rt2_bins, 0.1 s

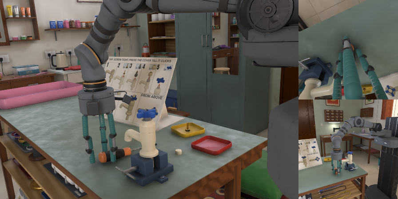R 684 74 24, -1 -1 -100, 93 36 -1, 54. Base. Camera 24 435 365, 75 -62 -24, -65 -76 -6

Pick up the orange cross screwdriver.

0 128 128 128 128 128 128 148 128 128 128
